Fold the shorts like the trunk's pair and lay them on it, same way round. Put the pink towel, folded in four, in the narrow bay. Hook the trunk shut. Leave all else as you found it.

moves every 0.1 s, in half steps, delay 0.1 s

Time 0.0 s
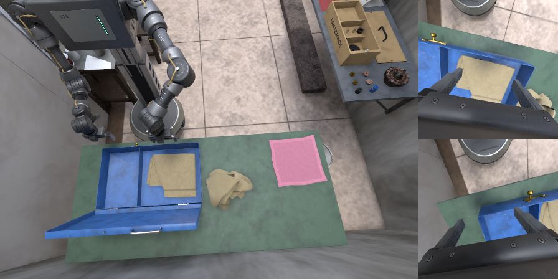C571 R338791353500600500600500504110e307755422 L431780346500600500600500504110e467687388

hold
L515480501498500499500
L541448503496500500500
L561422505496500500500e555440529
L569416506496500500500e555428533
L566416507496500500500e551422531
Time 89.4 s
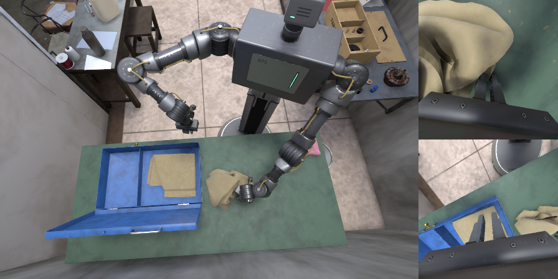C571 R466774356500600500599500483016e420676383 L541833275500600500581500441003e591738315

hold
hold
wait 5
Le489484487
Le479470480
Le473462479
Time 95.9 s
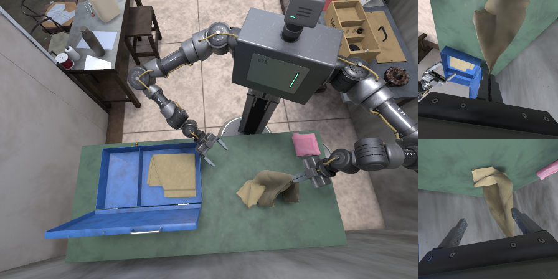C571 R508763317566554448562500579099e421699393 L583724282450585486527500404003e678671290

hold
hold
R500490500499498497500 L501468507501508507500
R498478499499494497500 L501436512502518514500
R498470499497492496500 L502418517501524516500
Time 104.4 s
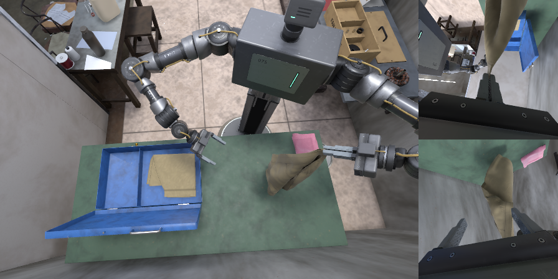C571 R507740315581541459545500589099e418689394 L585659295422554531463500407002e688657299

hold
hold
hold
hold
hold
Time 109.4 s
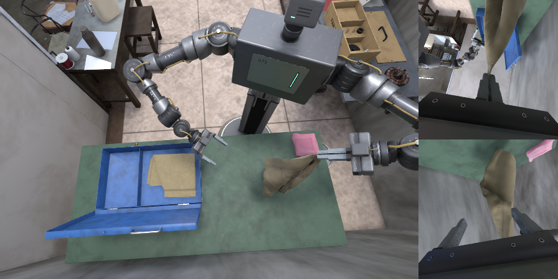C571 R508741314580536452551501586099e418692396 L579659290417554511487500401002e688657299

R504504500497504496500 L486498488499478502500e496492500
R504504500497504496500 L486498488500480500500e493490496
R504504500497506496500 L486498488500480500500e493488496
R503506499497506496500 L486500488500478500500
R502504501497506496500 L486498488500478500500
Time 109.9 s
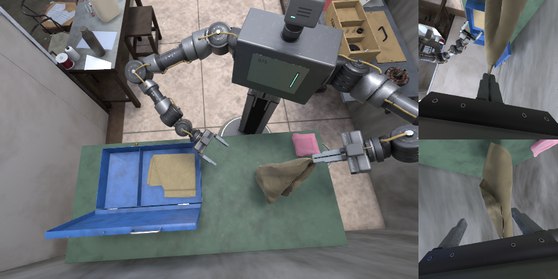C571 R509743314579533448555501583099e418695397 L575659287416554495506500400002e686655298

R503504499497506496500 L485498490500478500500
R504504500497506496500 L485498490499478502500
R504504500497506496500 L486498488499478502500
R504504500497506496500 L486498488500480500500
R503504499497506496500 L488498489500480500500
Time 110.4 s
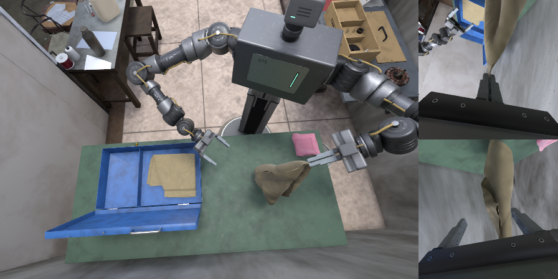C571 R510744314577529443559501581099e419698398 L571659284418554480524500403002e683652296

R503504499497504496500 L488498489500478500500
R502504501498504495500 L488498489500478500500
R502506501498506495500 L486498488500478500500
R503504499497506496500 L486500488500480500500
R504504500497506496500 L488498489499480502500e475464500
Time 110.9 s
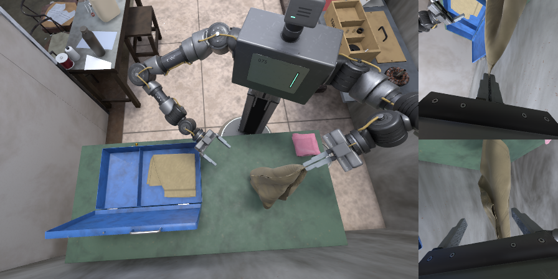C571 R511745314575525439563500577099e420702399 L568659281424554464543500410002e674645293

R503504499497506496500 L488498489499478502500e481454506
R504504500497506496500 L489498492500480500500e478452507
R502502501 L494498495498486499500e482468504
L498498499
R500500500
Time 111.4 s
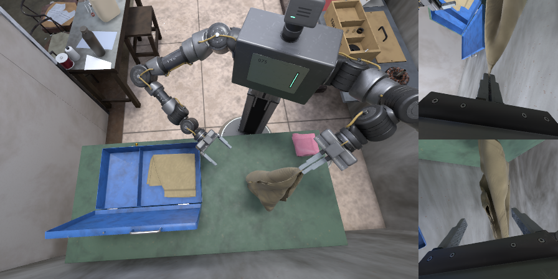C571 R511746313573522436566500575099e421705400 L565659279429554454554500416002e670637294

hold
hold
hold
hold
L498498504
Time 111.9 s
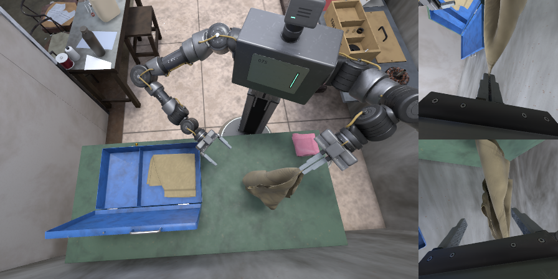C571 R511746313573522436566500575099e421705400 L566659279429554454554500416002e670637294

hold
hold
hold
hold
hold
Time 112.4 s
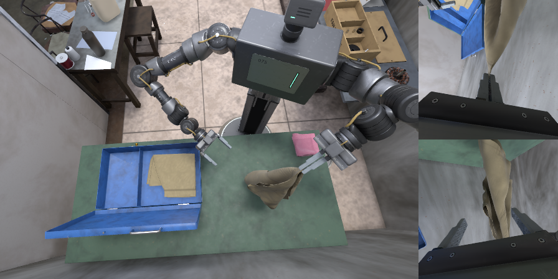C571 R511746313573522436566500575099e421705400 L565659279429554454554500416002e670637294

hold
hold
hold
hold
hold
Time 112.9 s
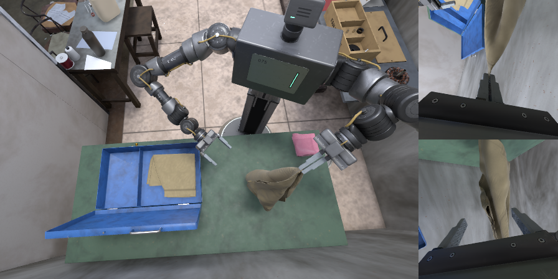C571 R511746313573522436566500575099e421705400 L565659279429554454554500416002e670637294

hold
hold
hold
hold
hold
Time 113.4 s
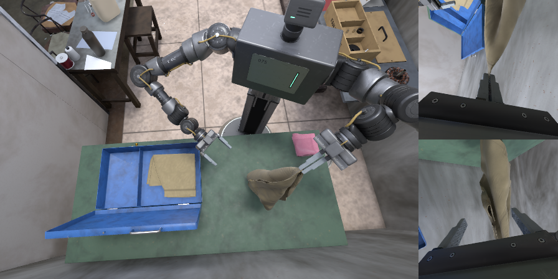C571 R511746313573522436566500575099e421705400 L565659279429554454554500416002e670637294

hold
hold
hold
hold
hold
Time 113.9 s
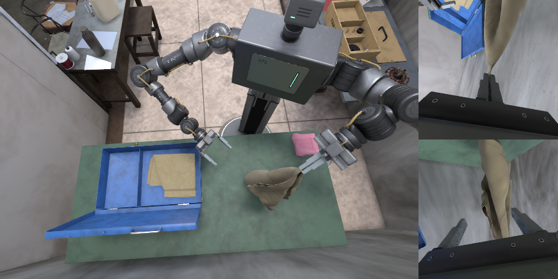C571 R511746313573522436566500575099e421705400 L565659279429554454554500416002e670637294

hold
hold
hold
hold
hold
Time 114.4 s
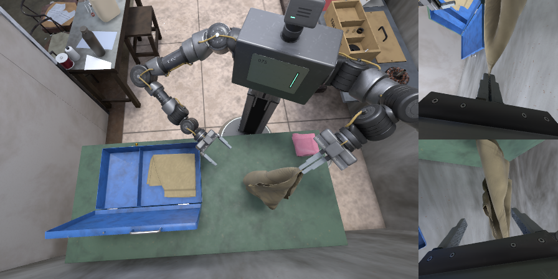C571 R511746313573522436566500575099e421705400 L565659279429554454554500416002e670637294

hold
hold
hold
hold
hold
